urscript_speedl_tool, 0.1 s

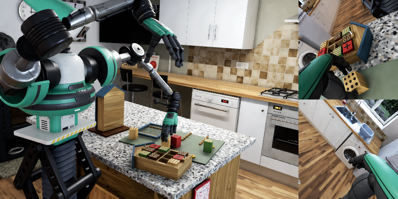R 48 82 899, 0 100 0, 89 0 -46, 96, tips 15 -12 123, 21 106 124, 4 106 125, -13 107 122, -28 104 102. L 114 531 1394, -1 100 1, 25 -1 97, 47, tips 15 -15 124, 24 -78 126, 6 -76 125, -10 -40 66, -21 -39 60. Base. Camera 608, 1 23 97, 100 -5 0

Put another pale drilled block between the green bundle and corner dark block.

speedl(in_tool([0.000, 0.000, 0.000, 0.00, 0.00, 0.00]), a=5) # right
rq_move(0) # right
set_thumb([0.000, 0.000, 0.000]) # right
set_index([0.000, 0.000, 0.000]) # right
set_middle([0.000, 0.000, 0.000]) # right
set_ring([0.000, 0.000, 0.000]) # right
set_little([0.000, 0.000, 0.000]) # right
speedl(in_tool([0.000, 0.000, 0.013, 0.00, 0.00, 0.00]), a=5) # left
rq_move(154) # left
set_thumb([0.000, -0.011, 0.000]) # left
set_index([0.000, 0.020, 0.000]) # left
set_middle([0.000, 0.016, 0.000]) # left
set_ring([0.000, 0.000, 0.000]) # left
set_little([0.000, 0.000, 0.000]) # left
set_base([0.000, 0.000, 0.00])
